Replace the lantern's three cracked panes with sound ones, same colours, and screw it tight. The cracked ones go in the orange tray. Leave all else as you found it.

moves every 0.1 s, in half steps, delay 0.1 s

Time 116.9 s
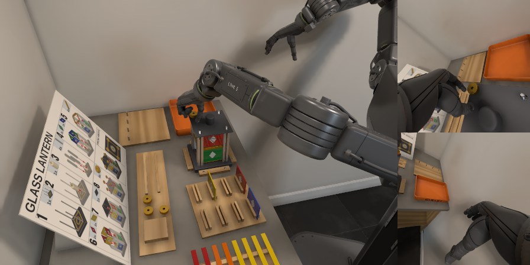C539 R568610491500600500415500553081t513490603i518589604m503590605r489590602l476588586e658563509 L490632431500600501586500448016t513480604i513440605m505463562r492466555l482468549e548580353

L532498559
L533498561i500499500
L550496530t509496501
L566500489t509490500e510462467
L539500458t503495500
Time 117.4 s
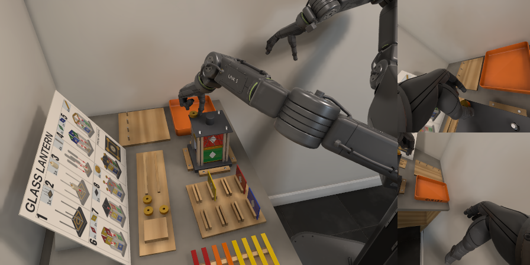C539 R568610491500600500415500553081t513490603i518589604m503590605r489590602l476588586e659563509 L493632441500600500586500448020t511485605i513441605m505463562r492466555l482468549e549581363

L497498446t500499500
L475496437
L473498435
L452500461t499500500i498505500
L435500502i499512499
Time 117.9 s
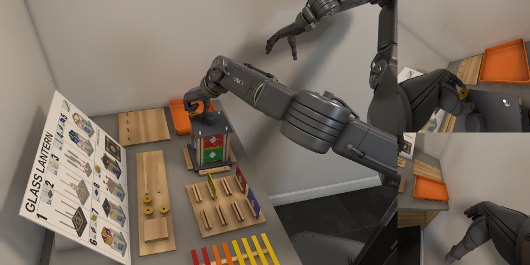C539 R568610493500600499415500553081t513490603i518589604m503590605r489590602l476588586e659563509 L495631433500600500585500448019t514479605i513431606m505463562r492466555l482468549e549578352

L463498535i500506500e496528564
L510500551i500501500e505504553
L532500559e509496547
L532498559e510502551
L550498530t509496500e509484514
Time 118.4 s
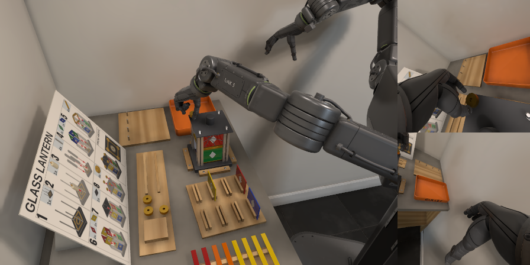C539 R568610492500600500415500553081t513490603i518589604m503590605r489590602l476588586e658563509 L490632437500600500586500449019t505484604i513441606m505463562r492466555l482468549e548581359

L566498491t510490500e510464465
L539498460t504495500e502470447
L497498446t500499500e496494455
L475498437e492504456
L473500435t498501500
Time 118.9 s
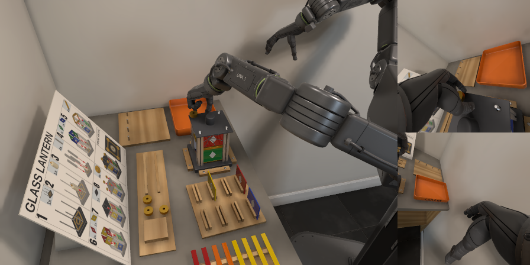C539 R568610492500600499415500553081t513490603i518589604m503590605r489590602l476588586e659563509 L498631437500600500586501448015t515480605i513441606m505463562r492466555l482468549e550577356

L451500459
L435500502i499512499
L465498535i500505499
L510500551i500501500
L532498559
